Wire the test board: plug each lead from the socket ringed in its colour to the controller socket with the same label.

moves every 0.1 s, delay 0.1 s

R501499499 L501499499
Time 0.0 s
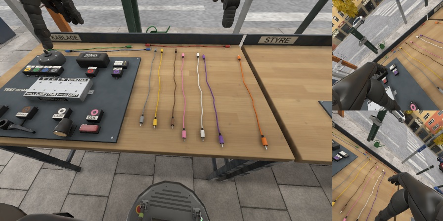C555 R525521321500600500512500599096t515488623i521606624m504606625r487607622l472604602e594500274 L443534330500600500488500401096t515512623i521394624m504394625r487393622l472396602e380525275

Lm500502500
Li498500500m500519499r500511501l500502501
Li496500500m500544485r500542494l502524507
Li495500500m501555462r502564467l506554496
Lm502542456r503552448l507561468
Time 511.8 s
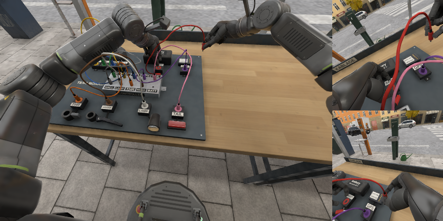C555 R540574388433574502503500600001t514535624i516558626m507544566r490542558l479541553e601552290 L490588380522598497488500401012t513472625i519434625m506457573r490460565l478461559e415560310

Lt501500500i498501500
L500499499i498501500
hold
Lt501499500
Li499501500
R499497499 L499498499t501501500i499499500
R495489498 L497492499
R490478497500502501500 L493485500
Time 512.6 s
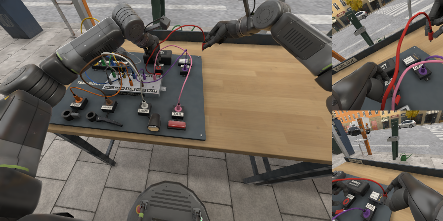C555 R540574388433574502503500600001t514535624i516558626m507544566r490542558l479541553e601552290 L490588381522598497488500401011t514471625i515434625m506456574r490460566l479461560e415560310

R485468496501503501500e496482502 L488480500500500499500
R483462495501503501500e494478503 L484477500500500498500
R481459494500503502500e492477503 L480476501500500497500
R479458494500503502500 L476476501500500495500
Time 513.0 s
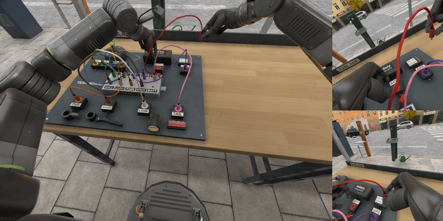C555 R535563387432574505507500600001t514535624i516558626m507544566r490542558l479541553e600546291 L486581381523597497488500401013t515473625i515433625m506456575r490460566l479461560e413557310

R477458494500503502500 L471477502500500493500
R477460494500504502500 L468479501499500492500
R475463493500504502500 L468481501499500492500e481496490
R474466493501504502500 L471481501499500492500
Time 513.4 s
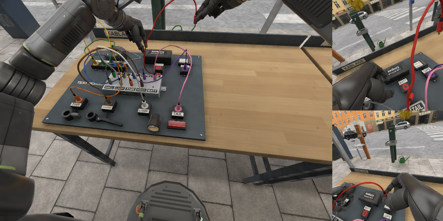C555 R526546385431572508511500599001t514535624i516558626m507544566r490542558l479541553e596537292 L475572382532595496488500401013t515473625i515433625m506456575r490460566l479461560e406556306

R473469492501503502500 L476484501499500493500
R473469492501503503500 L481488501499500494500
R473469492500503503500e482480502 L489493500
R473469492500503503500e481480501
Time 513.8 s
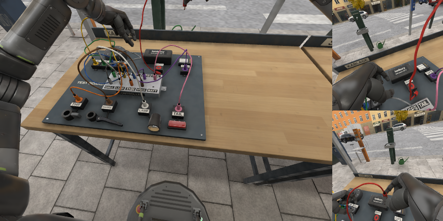C555 R515533383429569512516500599001t514535624i516558626m507544566r490542558l479541553e590529293 L465566383541591495488500401013t515473625i515433625m506456575r490460566l479461560e400555302

R473469492501504503500e479479501
R474468492501504503500
R475472492501503502500
R475472492501503502500
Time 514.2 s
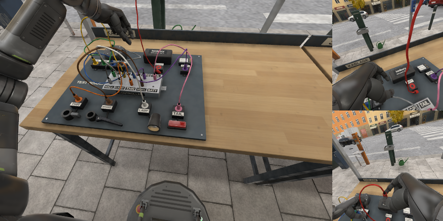C555 R504520380427566516521500598001t514535624i516558626m507544566r490542558l479541553e582520293 L464565382542591495488500401013t515473625i515433625m506456575r490460566l479461560e399555302

R479476493501503502500
R483481494
R491489496500501501500
hold
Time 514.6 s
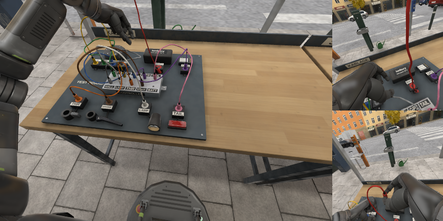C555 R494511378426565519525500597001t514535624i516558626m507544566r490542558l479541553e574514292 L464565382542591495488500401013t515473625i515433625m506456575r490460566l479461560e399555302

hold
R502499499 L501498499
hold
Rt503507498
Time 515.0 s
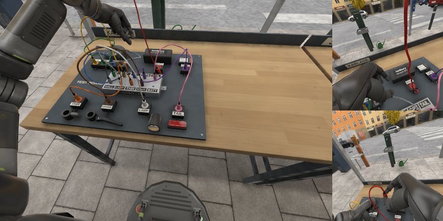C555 R493510377426564519525500597001t514535624i516558626m507544566r490542558l479541553e573514292 L464565382542591495488500401013t515473625i515433625m506456575r490460566l479461560e399555302

hold
R503498497
R507498495
R513497493
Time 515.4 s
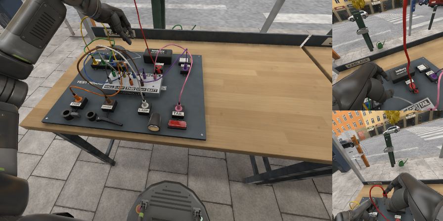C555 R494510377426564519525500597001t515535624i516558626m507544566r490542558l479541553e574514292 L464564382542591495488500401013t515473625i515433625m506456575r490460566l479461560e399555302

R517497492501500501500
R518496491
R518496491500500501500
R515495492500500501500
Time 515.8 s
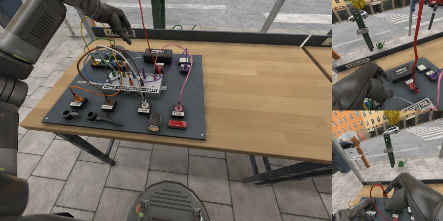C555 R499509375425563520525499597001t515535624i516558626m507544566r490542558l479541553e580514291 L464564382542591495488500401013t515473625i515433625m506456575r490460566l479461560e399555302

R512493493500500501500e509496495
R509491495500500501500e505496496
R506488496501501502500
R503489498
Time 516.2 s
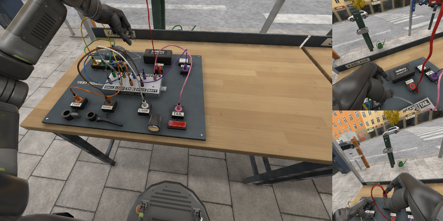C555 R504507373425562520525500597001t515535624i516558626m507544566r490542558l479541553e584514289 L464565383542591495488500401013t515473625i515433625m506456575r490460566l479461560e399555302

R502487499t501507498
R501487498500500502500
R501487498
R502487498501501502500
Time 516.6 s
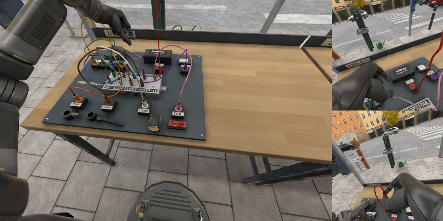C555 R505502373423561521526500596001t514535624i516558626m507544566r490542558l479541553e584512288 L464565383542591495488500401013t515473625i515433625m506456575r490460566l479461560e399555302

R501486499501501502500
R500486499501501502500
R499486500501500502500
R499484500501500502500
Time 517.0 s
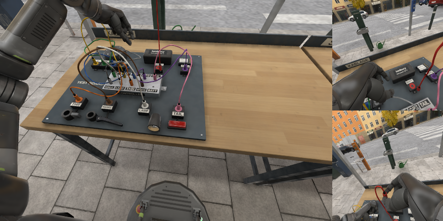C555 R504497373422559522527500596001t514535624i516558626m507544566r490542558l479541553e582511288 L464565383542591495488500401013t515473625i515433625m506456575r490460566l479461560e399555302

R499483501501501502500
R499483501501501502500
R499484501500501502500
R499484501500500503500
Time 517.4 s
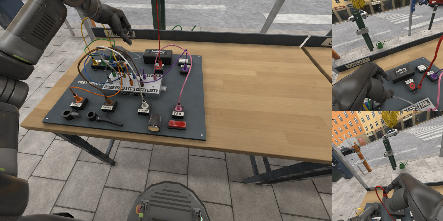C555 R504491374421556524528499596001t514535624i516558626m507544566r490542558l479541553e578509288 L464565383542591495488500401013t515473625i515433625m506456575r490460566l479461560e399555302

R498484501501500503500
R499486501
R499488500501501501500
R500491500
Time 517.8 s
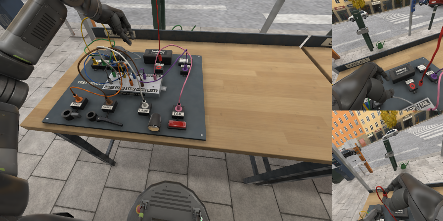C555 R502485375419554524528500596001t514535624i516558626m507544566r490542558l479541553e573507288 L464565383542591495488500401013t515473625i515433625m506456575r490460566l479461560e399555302

hold
hold
R502499498
hold
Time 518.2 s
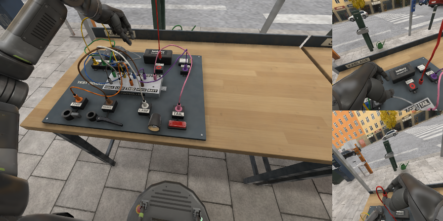C555 R502483376419553525529500596001t514535624i516558626m507544566r490542558l479541553e571506288 L464565383542591495488500401013t515473625i515433625m506456575r490460566l479461560e399555302

hold
hold
L507501497500499501500t500498500i500502500
L513504495500498502500t501494499i501503500m500500499
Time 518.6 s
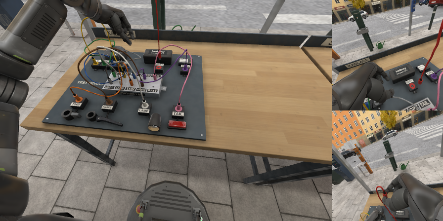C555 R502483375419553525529500596001t514535624i516558626m507544566r490542558l479541553e572506288 L464565383542591495489500401013t515473625i515433625m506456575r490460566l479461560e399555302

L520506493500498502500t502485496i502513497m500500497r500500498l500500498
L522506492500498503500t500497499i500502499m500500499r499500500l500501500
L525507491500497503500t499504501i499497501m500500501
L526508490500497503500r500500501l500500501
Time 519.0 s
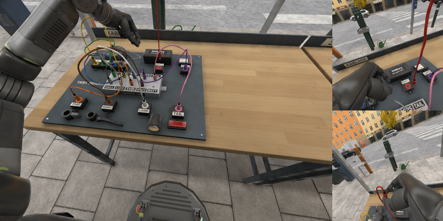C555 R502483375419553525529500596001t514535624i516558626m507544566r490542558l479541553e572506288 L472568380539592496492499400001t516464623i516441624m506456573r490460565l479461559e402555304

L525508491500497503500
L524508491500498503500
L521506493500498503500e511497506
Rt500507498 L517504494500498502500
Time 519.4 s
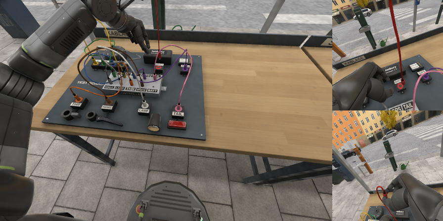C555 R502483375419553525529500596001t514535624i516558626m507544566r490542558l479541553e571506288 L481572377535594497496499400010t515471624i515435626m506456574r490460566l479461560e406556306

L510501496
hold
hold
hold
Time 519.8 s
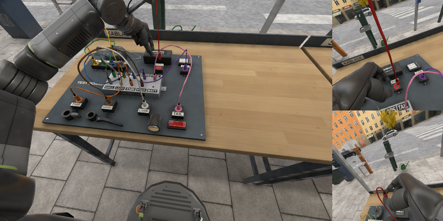C555 R502483375419553525529500596001t513535624i516558626m507544566r490542558l479541553e571506288 L485573376534594498497499400010t515471624i515435626m506456574r490460566l479461560e408555307

hold
hold
L505501499
L509502499501500501500
L512504499
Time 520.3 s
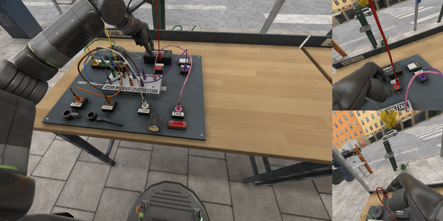C555 R502483376419553525529500596001t513535624i516558626m507544566r490542558l479541553e571506288 L485573376534594498497499400010t515471624i515435626m506456574r490460566l479461560e408555308

Rt503507498 L513504499502500501500
L513504499
L511503499
L506501499501500500500
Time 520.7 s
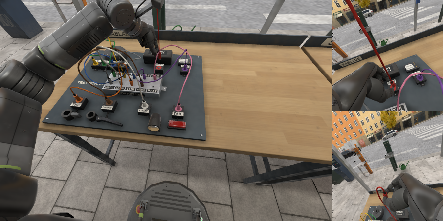C555 R502483376419553525529500596001t514535624i516558626m507544566r490542558l479541553e571506288 L490576376533594500497501400010t515471624i515435626m506456574r490460566l479461560e411556309

hold
hold
hold
Lt500494500i500506500
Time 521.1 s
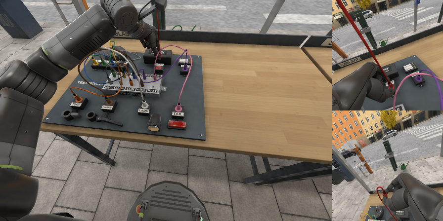C555 R502483375419553525529500596001t514535624i516558626m507544566r490542558l479541553e571506288 L491576377533594500497501400010t515471624i515435626m506456574r490460566l479461560e412557309

hold
Li500506500
Lt500495500i501506500
Lt501498499i501503499
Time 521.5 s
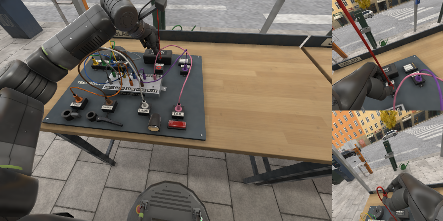C555 R502483375419553525529500596001t514535624i516558626m507544566r490542558l479541553e571506288 L491576377533594500497501400003t515466625i515440626m506456574r490460566l479461560e412557309

Lt501494498i501507498m500500498r500500499l500500499
Lt501491497i501509497m500500497r500500497l501500497
Li501508497m500500497
Lt501490497i502509497m500500497r500500497
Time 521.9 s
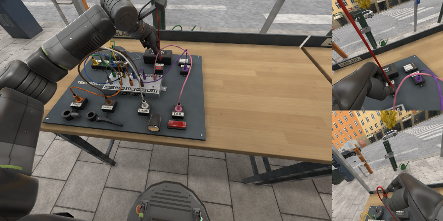C555 R502483375419553525529500596001t514535624i516558626m507544566r490542558l479541553e571506288 L491576377533594500497501400001t515465624i516442626m506456572r490460564l479461558e412557309

Lm500500497r500500497l501500498
Lm500500497l500500498
Li501510497m500500497r500500497l500500498
Lt501490497m500500497r500500497l500500498
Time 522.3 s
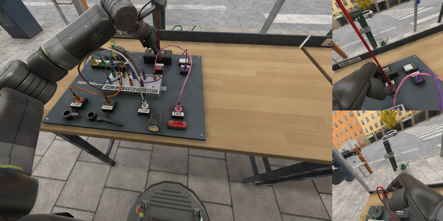C555 R502483375419553525529500596001t514535624i516558626m507544566r490542558l479541553e571506288 L491576377533594500497501400001t515465624i517442626m506456569r490460561l479461555e412557309

Lt501492498i501508498m500500498r500500498
Lt500497499i500502499m500500501r500500501l501500500
Lt500501500i500499500l500500501
Lt500501500i500499500
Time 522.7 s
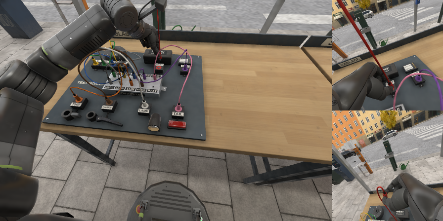C555 R502483375419553525529500596001t514535624i516558626m507544566r490542558l479541553e571506288 L491576377533594500497501400001t515465624i516441626m507456567r491460560l479461554e412557309

Lt500502500i500498500l500500501
Lt500502500i500498500
Lt500504500i500496500
Lm500500502r500500502l500500501
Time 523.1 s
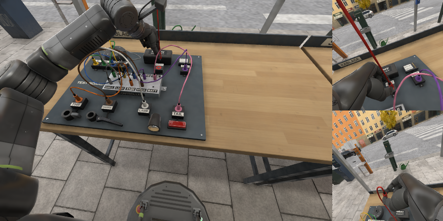C555 R502483375419553525529500596001t514535624i516558626m507544566r490542558l479541553e571506288 L491576377533594500497501400005t515468624i516439626m507456568r490460561l479461555e412557309

Lt500502500m500501503r500500503l500500502
Li499499500m500501504r500499503l500500503
Lr500500503
L502499499m500500502l500500502
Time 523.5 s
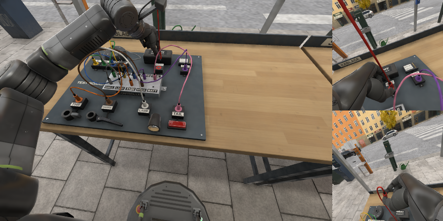C555 R502483375419553525529500596001t514535624i516558626m507544566r490542558l479541553e571506288 L491576377533594500497501400008t514470624i516436626m507457572r491460564l479461557e412557309

L503499499m500499502r500500502
L503499499l500500501
hold
L501498499
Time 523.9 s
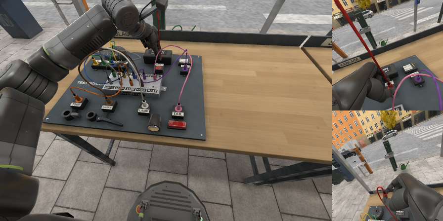C555 R502483375419553525529500596001t514535624i516558626m507544566r490542558l479541553e571506288 L492576377533594500497501400009t514470624i515436626m507456574r491460566l478461559e413557310

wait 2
Lt501495500i501507500
L500499498
Lt500495500i501508499
Lt500499500
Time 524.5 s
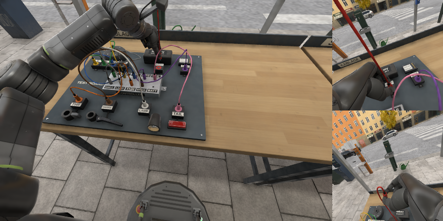C555 R502483375419553525529500596001t514535624i516558626m507544566r490542558l479541553e571506288 L492576376533594500497501400003t515467625i516441626m507456574r491460566l478461559e413557310

Lt500495498i501507498m500500499r499500499
Lt501489496i502511496m500500497r499500497l501500498
L501498499t501486495i502513495r500500497
Lm500500497r500500497l501499497
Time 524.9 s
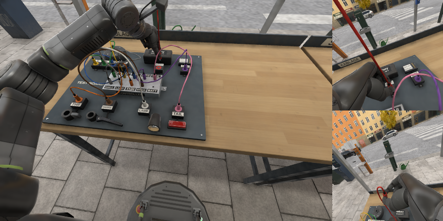C555 R502483375419553525529500596001t514535624i516558626m507544566r490542558l479541553e571506288 L492576376533594500497501400002t515466624i516443626m507456572r490460564l479461558e413557310

Li502513495m500500497r500500497
Lt502487496m500500497r500500497l501500498
Lm500500497r500500497l500500498
hold
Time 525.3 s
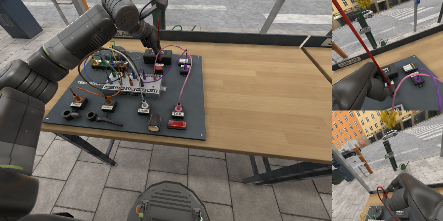C555 R502483375419553525529500596001t514535624i516558626m507544566r490542558l479541553e571506288 L492576376533594500497501400001t515466624i516444625m507456569r490460561l479460555e413557310

Lm500500497r500499497l500500498
hold
Lm500500497r500499498l500499498
hold
Lm500499497r500499498
R502500498
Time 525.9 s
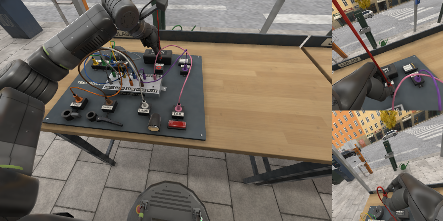C555 R502483375419553525529500596001t514535624i516558626m507544566r490542558l479541553e571506288 L492576376533594500497501400002t515466624i516444625m507456564r490459557l478459552e413557310

R508508499500499500500 Lr499499499l500499499
R516519501499499499500e519509501
R524529502499498498500
R528534502499498497500 L501499499
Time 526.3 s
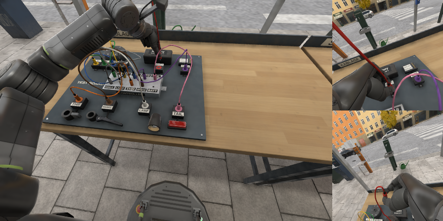C555 R506488376419554524528500596001t514535624i516558626m507544566r490542558l479541553e576508288 L492576376533594500497501400002t515466624i516444625m507455563r490458556l478458551e413557310

R530539503499498496500 L500500500
R530540503499497496500 L499502501500500501500
R529542503499497496500 L498504503501500502500
R527543503499497496500e525523498 L498505504501500502500
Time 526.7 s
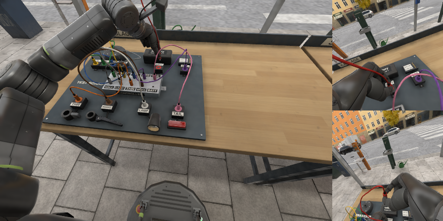C555 R518505378421559520525500597001t514535624i516558626m507544566r490542558l479541553e589517289 L492577377532595500497501400002t515466624i516444625m507455562r490458556l478458551e413557310

R524545504499497495500 L497506505501499502500
R521546504499496495500 L497506505501499503500
R520548505498496495500 L497507505
R519547505499496495500 L497507504501500502500
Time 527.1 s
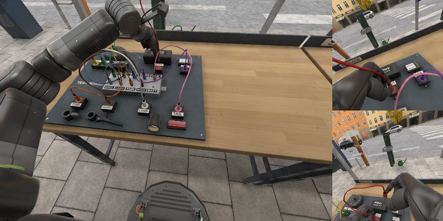C555 R528525380425564515520500598001t514535624i516558626m507544566r490542558l479541553e598527288 L490580380529596502498503400002t515466624i516444625m507455562r490458556l478458551e413558310

R518546505499497495500e510521500 L498507503501500502500
R518546504499497495500e510520498 L498506502
R516545504499497495500e508520498 L499506500
R514544503500497495500 L499506499
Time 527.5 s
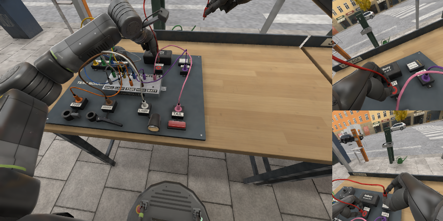C555 R536545382429569511515500599001t514535624i516558626m507544566r490542558l479541553e603536287 L489583381527596503497503400002t515466624i516444625m507455562r490458556l478458551e414559310

R510541502500498496500 L500505499
R507540501500499497500 L500504499
R504536501500499498500 L500502499
R503534500t501507498
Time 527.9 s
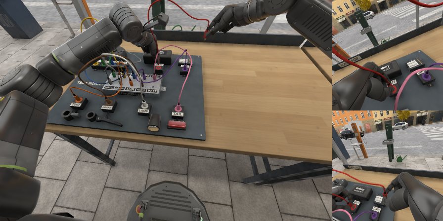C555 R540562383432573509513500599001t514535624i516558626m507544566r490542558l479541553e606545287 L489586381527596502497503400002t515466624i516444625m507455562r490458556l478458551e413560310

R502529500500499499500e501511500
R501522499e500507501
R500511499500500499500e499504501
hold
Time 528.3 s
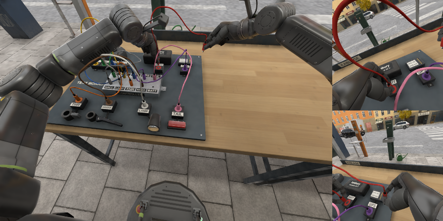C555 R540573384433574508511500599001t514535624i516558626m507544566r490542558l479541553e607550286 L489586381527596503497503400002t515466624i516444625m507455562r490458556l478458551e413560310

R500499499
hold
hold
hold
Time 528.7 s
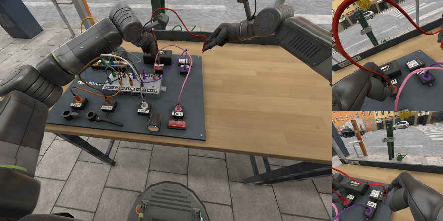C555 R541574384433574508512500599001t514535624i516558626m507544566r490542558l479541553e607550286 L489586381527596503497503400002t515466624i516444625m507455562r490458556l478458551e413560310

hold
hold
hold
hold
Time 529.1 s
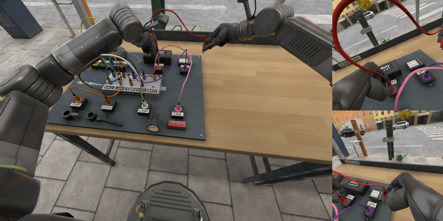C555 R540574384433574508512500599001t514535624i516558626m507544566r490542558l479541553e607550286 L489586381527596503497503400002t515466624i516444625m507455562r490458556l478458551e413560310

hold
hold
hold
hold
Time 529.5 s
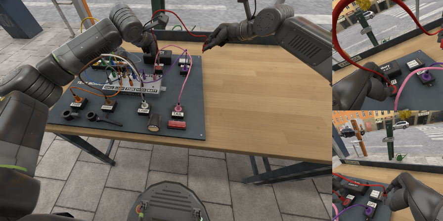C555 R540574384433574508512500599001t514535624i516558626m507544566r490542558l479541553e607550286 L489586381527596503497503400002t515466624i516444625m507455562r490458556l478458551e413560310

hold
hold
L500502499
L500505499
L500507499
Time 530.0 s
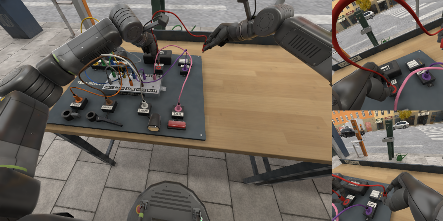C555 R540574384433574508512500599001t514535624i516558626m507544566r490542558l479541553e607550286 L489586381527596503497503400002t515466624i516444625m507455562r490458556l478458551e413560310

L500506499
L500505499
L500505499
hold
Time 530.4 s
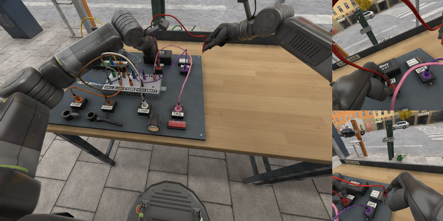C555 R540574384433574508512500599001t514535624i516558626m507544566r490542558l479541553e607550286 L490589381527596503497503400002t515466624i516444625m507455562r490458556l478458551e413562309

Lt503487496i502512496r500499500
L499502499
hold
hold
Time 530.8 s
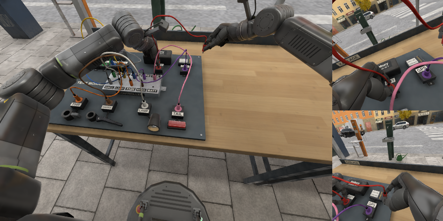C555 R541574384433574508512500599001t514535624i516558626m507544566r490542558l479541553e607550286 L490590381527596503497504400002t516466624i516443626m507455562r490457556l478458551e413562309

hold
L498503499499500498500t501481493i503519492m500500501
L497505499498500496500t502476491i504523490
L497506498
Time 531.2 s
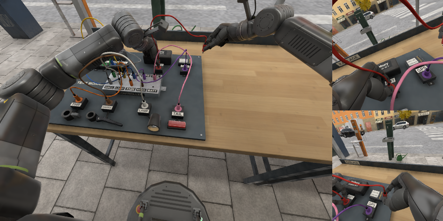C555 R540574384433574508512500599001t514535624i516558626m507544566r490542558l479541553e607550286 L489590381528596503497503400002t516466624i516443626m507455563r490457556l478458551e413563309

L498507498
L500508498i504524489m500500499
L500509498
hold
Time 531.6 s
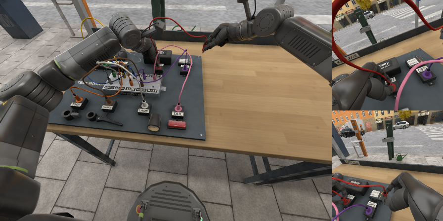C555 R541574384433574508512500599001t514535624i516558626m507544566r490542558l479541553e607550287 L489591382531595502498503400001t516465624i517443626m507455563r490457556l478458551e412564309

hold
hold
L500508498499501502500t502473488i505528486
L500508497499501504500t503467483i507534481
